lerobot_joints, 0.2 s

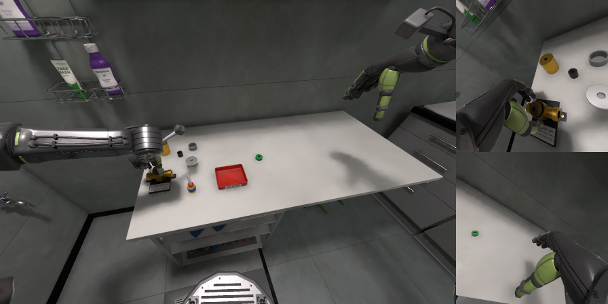R joints 100 66 -59 99 -99 98 -151, 474 -364 307, 0 0 -100, 100 0 0, 96, tips 15 -12 123, 21 106 124, 4 106 125, -13 107 122, -28 104 102. L joints 108 47 -116 117 62 -91 120, 473 256 62, 0 1 -100, -66 -75 -1, 49, tips 15 -15 124, 24 -78 125, 6 -79 125, -10 -40 66, -22 -39 60. Torso joints 305. Camera 104 -2 494, 72 -1 -69, -2 -100 0
{"right_j1.pos": 100.4, "right_j2.pos": 66.1, "right_j3.pos": -58.9, "right_j4.pos": 98.6, "right_j5.pos": -99.4, "right_j6.pos": 97.9, "right_j7.pos": -151.0, "right_grip.pos": 100, "right_thumb_x.pos": 14.9, "right_thumb_y.pos": -12.0, "right_thumb_z.pos": 123.1, "right_index_x.pos": 21.1, "right_index_y.pos": 105.6, "right_index_z.pos": 124.2, "right_middle_x.pos": 4.0, "right_middle_y.pos": 106.3, "right_middle_z.pos": 125.3, "right_ring_x.pos": -12.5, "right_ring_y.pos": 106.7, "right_ring_z.pos": 121.6, "right_little_x.pos": -28.1, "right_little_y.pos": 104.4, "right_little_z.pos": 102.2, "left_j1.pos": 107.6, "left_j2.pos": 46.7, "left_j3.pos": -116.0, "left_j4.pos": 117.1, "left_j5.pos": 61.8, "left_j6.pos": -91.2, "left_j7.pos": 120.0, "left_grip.pos": 51, "left_thumb_x.pos": 15.0, "left_thumb_y.pos": -15.0, "left_thumb_z.pos": 124.2, "left_index_x.pos": 23.5, "left_index_y.pos": -78.4, "left_index_z.pos": 125.3, "left_middle_x.pos": 6.2, "left_middle_y.pos": -78.9, "left_middle_z.pos": 125.4, "left_ring_x.pos": -9.9, "left_ring_y.pos": -40.1, "left_ring_z.pos": 66.3, "left_little_x.pos": -21.5, "left_little_y.pos": -39.1, "left_little_z.pos": 59.8, "t1.pos": 304.8}

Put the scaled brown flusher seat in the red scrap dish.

{"right_j1.pos": 100.4, "right_j2.pos": 66.1, "right_j3.pos": -58.9, "right_j4.pos": 98.6, "right_j5.pos": -99.4, "right_j6.pos": 97.9, "right_j7.pos": -151.0, "right_grip.pos": 100, "right_thumb_x.pos": 14.9, "right_thumb_y.pos": -12.0, "right_thumb_z.pos": 123.1, "right_index_x.pos": 21.1, "right_index_y.pos": 105.6, "right_index_z.pos": 124.3, "right_middle_x.pos": 3.9, "right_middle_y.pos": 106.3, "right_middle_z.pos": 125.3, "right_ring_x.pos": -12.6, "right_ring_y.pos": 106.7, "right_ring_z.pos": 121.6, "right_little_x.pos": -28.2, "right_little_y.pos": 104.3, "right_little_z.pos": 102.2, "left_j1.pos": 107.6, "left_j2.pos": 46.6, "left_j3.pos": -116.0, "left_j4.pos": 117.2, "left_j5.pos": 61.8, "left_j6.pos": -91.2, "left_j7.pos": 120.0, "left_grip.pos": 46, "left_thumb_x.pos": 15.0, "left_thumb_y.pos": -19.0, "left_thumb_z.pos": 124.2, "left_index_x.pos": 23.5, "left_index_y.pos": -75.4, "left_index_z.pos": 125.2, "left_middle_x.pos": 6.2, "left_middle_y.pos": -74.9, "left_middle_z.pos": 125.4, "left_ring_x.pos": -9.9, "left_ring_y.pos": -40.2, "left_ring_z.pos": 66.7, "left_little_x.pos": -21.1, "left_little_y.pos": -38.5, "left_little_z.pos": 59.3, "t1.pos": 304.8}
